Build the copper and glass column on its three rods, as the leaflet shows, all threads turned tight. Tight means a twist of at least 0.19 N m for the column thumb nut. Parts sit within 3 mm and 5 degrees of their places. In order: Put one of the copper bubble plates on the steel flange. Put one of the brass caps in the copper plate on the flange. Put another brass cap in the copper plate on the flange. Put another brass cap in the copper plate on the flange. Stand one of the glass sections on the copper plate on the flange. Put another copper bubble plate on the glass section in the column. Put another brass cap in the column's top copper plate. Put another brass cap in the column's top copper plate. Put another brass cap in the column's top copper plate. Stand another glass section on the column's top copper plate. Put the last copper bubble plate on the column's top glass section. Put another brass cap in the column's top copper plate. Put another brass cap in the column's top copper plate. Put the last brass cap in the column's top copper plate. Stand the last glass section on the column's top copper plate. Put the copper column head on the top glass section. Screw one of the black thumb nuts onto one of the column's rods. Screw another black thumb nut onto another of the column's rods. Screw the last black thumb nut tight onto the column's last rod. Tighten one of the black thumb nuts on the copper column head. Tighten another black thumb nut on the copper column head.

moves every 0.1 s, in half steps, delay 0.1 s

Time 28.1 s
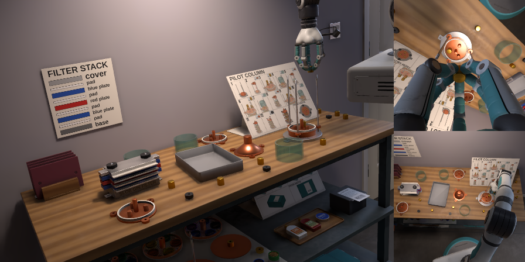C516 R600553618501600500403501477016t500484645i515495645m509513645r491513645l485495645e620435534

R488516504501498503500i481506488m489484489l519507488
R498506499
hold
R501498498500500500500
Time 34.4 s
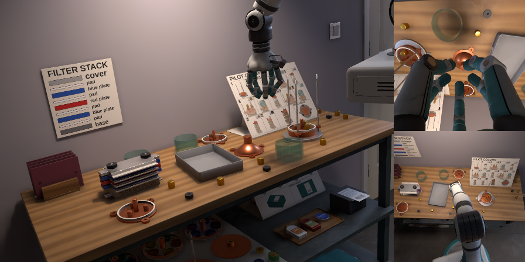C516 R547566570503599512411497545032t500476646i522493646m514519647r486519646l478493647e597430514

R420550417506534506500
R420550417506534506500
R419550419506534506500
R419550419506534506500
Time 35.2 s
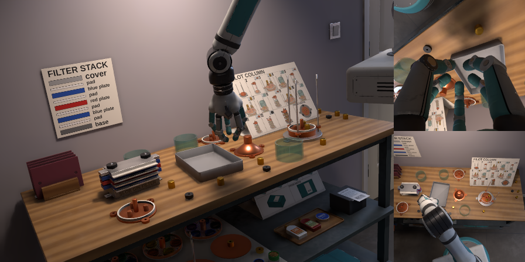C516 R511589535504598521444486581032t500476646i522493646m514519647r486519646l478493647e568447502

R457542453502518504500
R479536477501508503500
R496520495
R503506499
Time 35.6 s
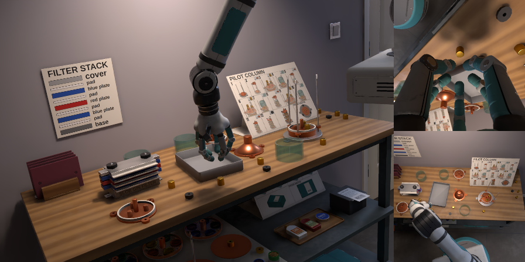C516 R500598524505597523456482588032t500476646i522493646m514519647r486519646l478493647e558456497

hold
hold
hold
hold
R502496504
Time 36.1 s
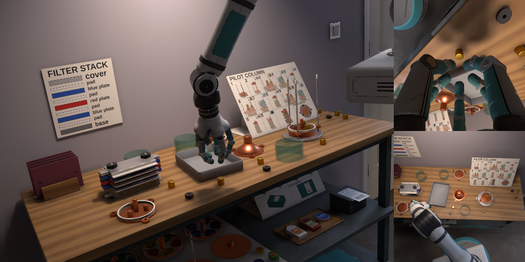C516 R500599524505597523456482588032t500476646i522493646m514519647r486519646l478493647e558457497

hold
hold
hold
R504520505
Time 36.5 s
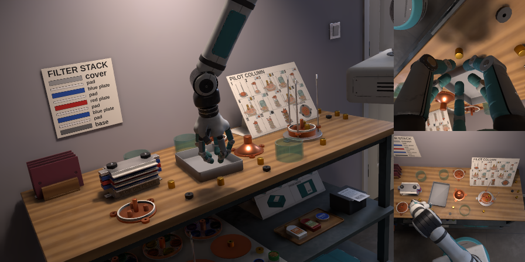C516 R500599524505597523456482588032t500476646i522493646m514519647r486519646l478493647e558457497

R505544510
R506564516
R505570518501502503500
R506562516
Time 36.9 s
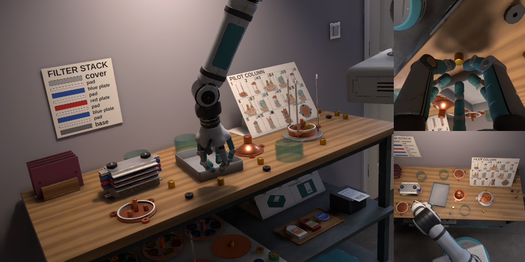C516 R501610527505597523456482588032t500476646i522493646m514519647r486519646l478493647e555463499

R505546510
R505532508
R506526506
R504514505
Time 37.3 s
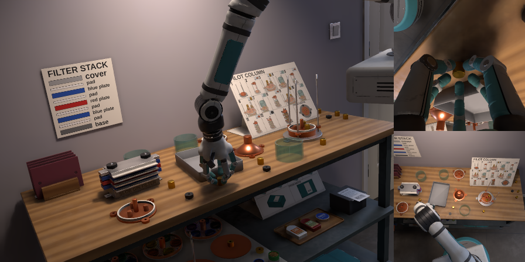C516 R501620529504597523457481588032t500476646i522493646m514519647r486519646l478493647e551471502

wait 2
R503498499
Rt500501500m499498500r500499500l502501500
Rt500505500i496501500m497496500r502497500l505502500
Rm497496500l505502500
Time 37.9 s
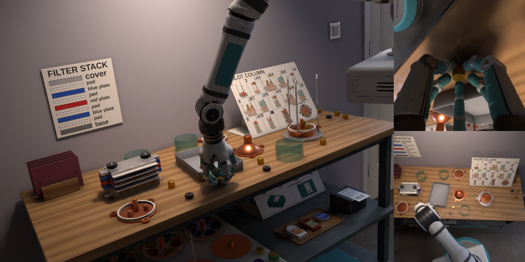C516 R501621530504597523457481588031t500476646i522493646m514519647r486519646l478493647e551473502

Rt500505500m497496499r503497500l505502499
Rt500504500i496501500r503496500
R503498499500502500500t500504498i495502498m496495497r503495498l506502497
Rt500513492i483506489m488484488r511485489l519506488
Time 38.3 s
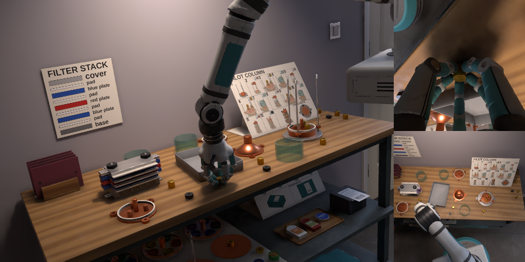C516 R501621530504597523457481588021t500482647i518494646m511515647r489516647l483495647e551473502

Rt500520486i474509480m482476479r516478480l529509479
R503494502t500517489i477507484m484479483r514481484l525508483
R505470503
R509444508t500518489i476508483m483478481r514480484l526508481
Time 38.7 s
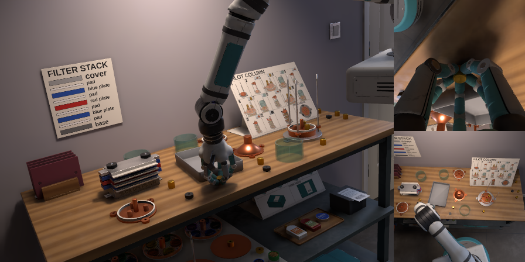C516 R501621530504597523458481589016t500484645i516495644m510513645r491513644l485496645e551473502

R526422526499504502500t500518488i475508482m483477480r514479483l527508480
R547416549496510502500
R565422573495514504500
R576434585495518504500
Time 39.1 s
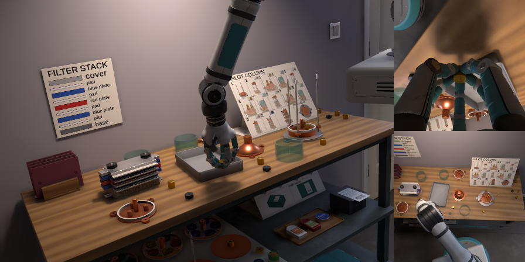C516 R506606535504598522461482590016t500484645i515495644m510513645r491513644l485496645e558460505

R583442589495520504500
R582442591495520504500
R582442591496518502500
R582442591496520502500
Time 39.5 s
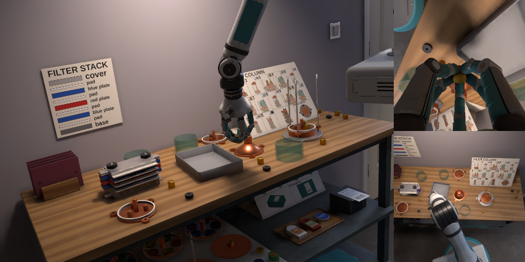C516 R523593554503598517474484595016t500484645i515495644m510513645r491513644l485496645e572448515

R584444590496520502500
R583444592496520502500
R582444591494520501500t500519487i475509481m482477480r513479483l528507480
R582442591494520501500
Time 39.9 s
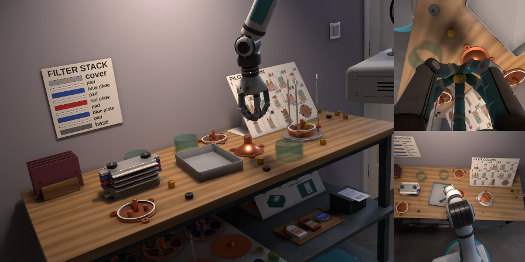C516 R541581574503599513489487599016t500484645i515495644m510513645r491513644l485496645e586440522

R584442590496520502500
R582442591496518502500
R582444591494518501500
R582442591494520501500i474509481m482476479r514479483l528508479
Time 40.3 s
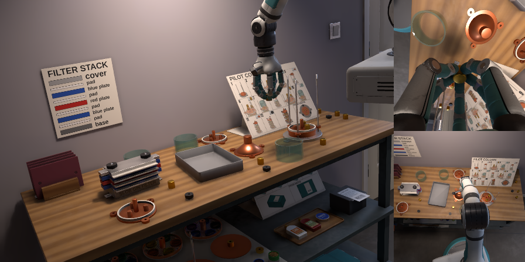C516 R558569593502600509503491600016t500484645i516495644m510513645r491513644l485495645e599437527

R583442589497520501500
R581444588497520501500
R578450586496520500500
R572460580496518500500
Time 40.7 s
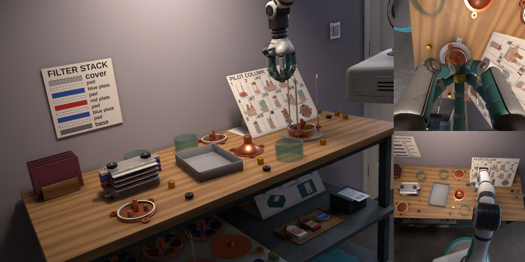C516 R575557613502600505518495598016t500484645i515495644m510513645r491513644l485495645e608437533

R551490554497512501500
R528516527
R511518509500502500500
hold
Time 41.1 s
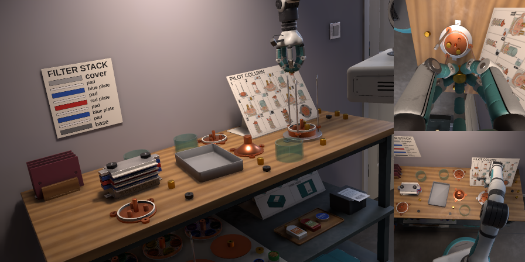C516 R587555625502600501527498596016t500484645i515495644m510513645r491513644l485495645e612441540

R499498497
hold
hold
hold
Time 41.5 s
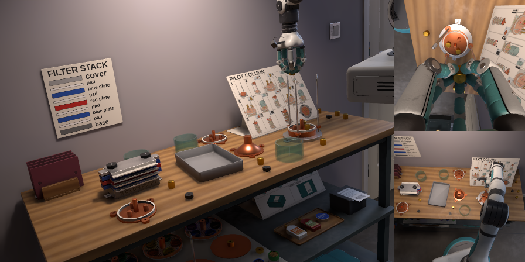C516 R587556626502600501528498596016t500484645i515495644m510513645r491513644l485495645e612442540

R500498496
hold
R500498496
hold
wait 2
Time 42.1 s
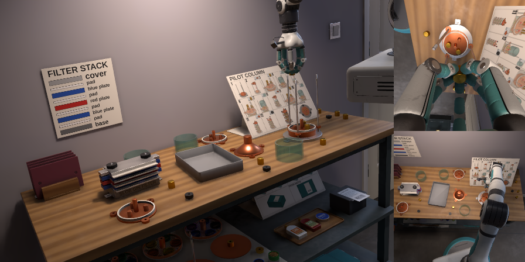C516 R587556625502600501528498596016t500484645i515495644m510513645r491513644l485495645e612442540

R501520498
R501546498
R501570498
R501584498
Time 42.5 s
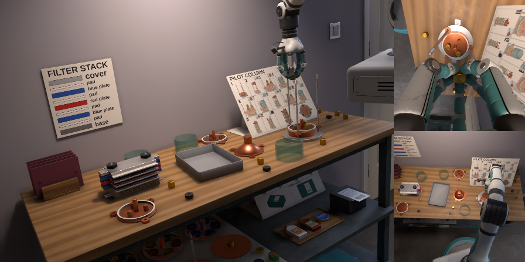C516 R587562625502600501528498596016t500484645i515495644m510513645r491513644l485495645e611444542

R501592498
R502592497
R502592497
R501592498
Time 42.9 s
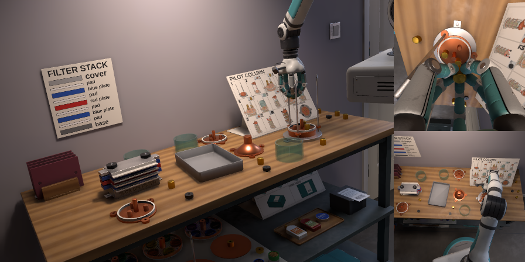C516 R587583625502600501528498596016t500484645i515495644m510513645r491513644l485495645e609453549

R499588497
R499582497
R501568498
R502554497
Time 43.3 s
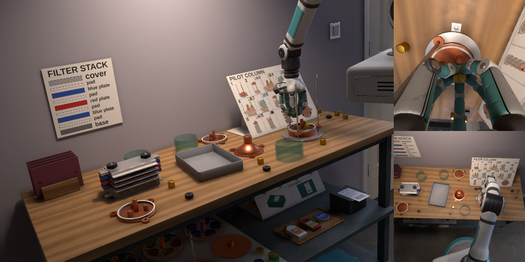C516 R586602625502600501528498596016t500484645i515495644m510513645r491513644l485495645e607464556

R501540498
R501530498t500520487r513479484l529507479
R501526498
R501522498
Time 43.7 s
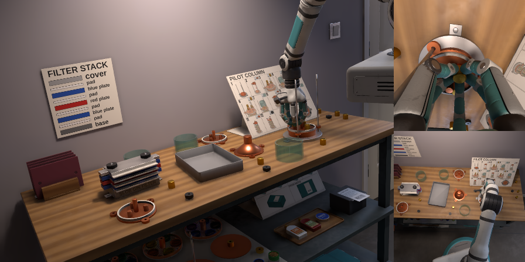C516 R587611625502600501528498596016t500484645i515495644m510513645r491513644l485495645e606471559

R501512498
hold
hold
Rt500515491i480506487m486482486r510485489l522506486
Rt500505497i493502496m495493496r504494497l508502496
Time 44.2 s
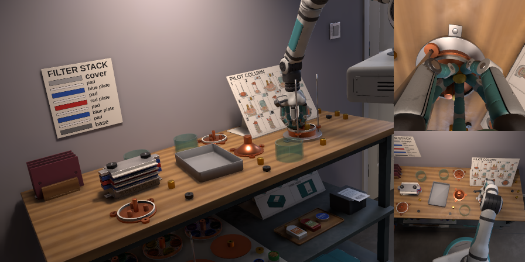C516 R587613626502600502528498596015t500484645i515495644m510513645r491513644l486495645e606474560

Rt500499500i501500500m500500501r500500501l500500501
Rm500501500r500501500l499500500
R499498497t500500499m500501499r499501499
R501496498t500500499i500500499r499501499l500500499
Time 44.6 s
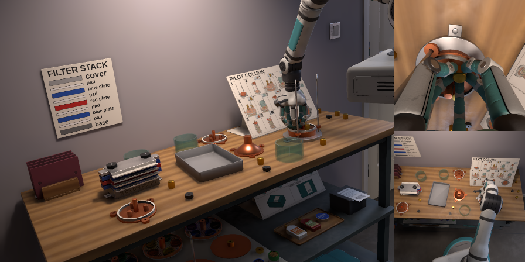C516 R587613626502600502528498596019t500482646i518494645m511514646r490514645l484495646e606474560

R501490498t500498499i502500499m501502499r498502499l498499499
R501482498t500492500i507498500m505506500r495506500l492497499
R501464498t500488501i512496501m507510501r493510501l486495500
R501442498t500487502i513496502m508511502r492512503l486495502
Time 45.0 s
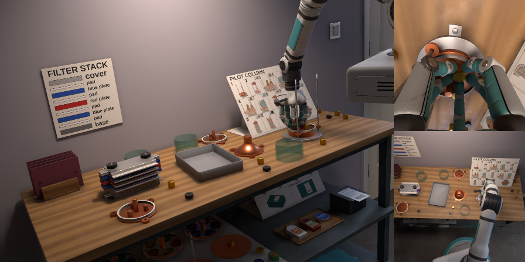C516 R587611626502600502528498596025t500479645i520494644m512517645r488516644l481494645e606472560

R501410498t500488501i513496502m508511501r492511502l487496502
R501388498t500489501i512496501m507510501r492511501l489497501
R499374497t500489500i512496500m507510500r492510500l489497500
R499370497t500489500i512496500m507510500r493510500l489496500
